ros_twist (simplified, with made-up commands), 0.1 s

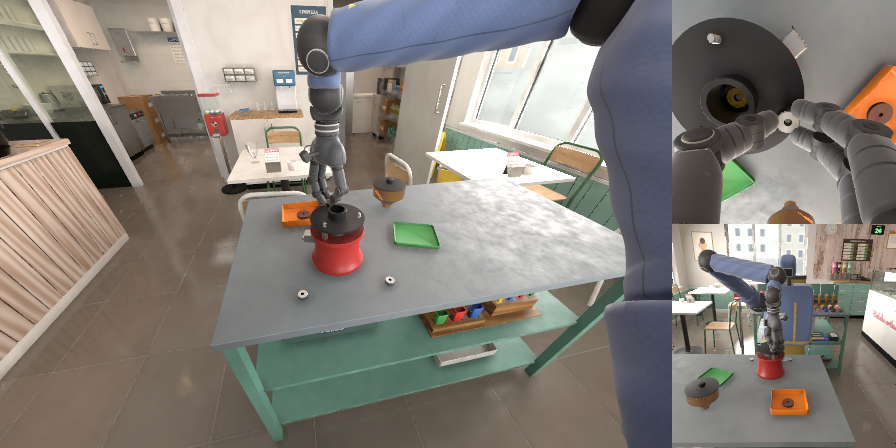R 719 -64 1026, 0 0 -100, 82 58 0, 11, tips 0 -17 176, 15 16 177, -15 18 177. Camera 144 -14 1335, 82 -10 -57, -12 -99 0

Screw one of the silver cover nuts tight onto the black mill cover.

twist: {linear: {x: 0.006, y: -0.010, z: 0.057}, angular: {x: 0.01, y: 0.01, z: 0.54}}
gripper: {position: 0.011}
thumb: {thumb_x: 0.000, thumb_y: -0.020, thumb_z: 0.000}
index: {index_x: 0.000, index_y: 0.022, index_z: 0.002}
middle: {middle_x: 0.000, middle_y: 0.029, middle_z: 0.000}
